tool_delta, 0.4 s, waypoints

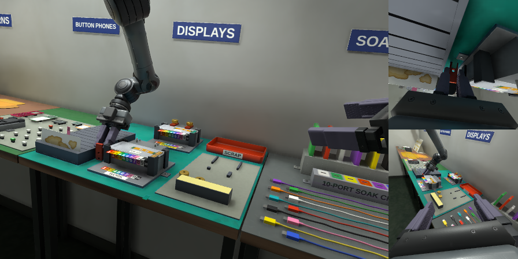R 241 66 390, -45 26 85, 76 -38 52, 94. L -256 268 723, -17 76 -62, 97 0 -26, 20. Base. Camera 316, 3 25 97, 99 -10 0

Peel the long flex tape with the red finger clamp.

R500500500 L502499503500500500480 B500500500
